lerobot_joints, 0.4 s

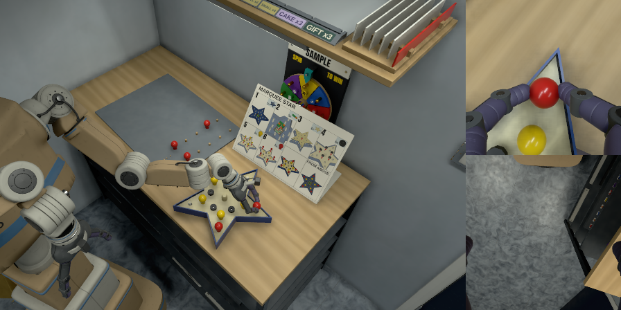R joints 129 -8 -99 79 -84 40 86, 347 -21 364, 0 0 -100, 0 100 0, 126, tips 0 -74 146, 0 74 147. L joints 42 0 27 60 27 -62 53, 594 454 79, 52 15 -84, 29 -96 0, 22, tips 0 20 145, 0 -18 146. Torso joints 626. Base. Camera 777 -189 1158, -25 58 -77, 91 41 1
{"right_j1.pos": 128.5, "right_j2.pos": -7.9, "right_j3.pos": -98.8, "right_j4.pos": 78.9, "right_j5.pos": -83.9, "right_j6.pos": 39.8, "right_j7.pos": 85.9, "right_grip.pos": 100, "right_thumb_x.pos": 0.0, "right_thumb_y.pos": -74.4, "right_thumb_z.pos": 146.1, "right_index_x.pos": 0.0, "right_index_y.pos": 73.6, "right_index_z.pos": 146.7, "left_j1.pos": 41.8, "left_j2.pos": -0.2, "left_j3.pos": 26.8, "left_j4.pos": 60.3, "left_j5.pos": 27.2, "left_j6.pos": -61.9, "left_j7.pos": 52.7, "left_grip.pos": 18, "left_thumb_x.pos": 0.0, "left_thumb_y.pos": 20.5, "left_thumb_z.pos": 145.5, "left_index_x.pos": 0.0, "left_index_y.pos": -18.4, "left_index_z.pos": 146.0, "t1.pos": 625.8, "forward.pos": 0.0, "left.pos": 0.0, "turn_left.pos": 0.0}

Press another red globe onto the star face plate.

{"right_j1.pos": 128.5, "right_j2.pos": -7.9, "right_j3.pos": -98.8, "right_j4.pos": 78.9, "right_j5.pos": -83.9, "right_j6.pos": 39.8, "right_j7.pos": 85.8, "right_grip.pos": 100, "right_thumb_x.pos": 0.0, "right_thumb_y.pos": -74.4, "right_thumb_z.pos": 146.1, "right_index_x.pos": 0.0, "right_index_y.pos": 73.6, "right_index_z.pos": 146.8, "left_j1.pos": 41.5, "left_j2.pos": -0.4, "left_j3.pos": 27.6, "left_j4.pos": 59.6, "left_j5.pos": 26.3, "left_j6.pos": -60.8, "left_j7.pos": 52.8, "left_grip.pos": 6, "left_thumb_x.pos": 0.0, "left_thumb_y.pos": 8.0, "left_thumb_z.pos": 140.7, "left_index_x.pos": 0.0, "left_index_y.pos": -0.2, "left_index_z.pos": 139.3, "t1.pos": 625.8, "forward.pos": 0.1, "left.pos": 0.0, "turn_left.pos": 0.0}
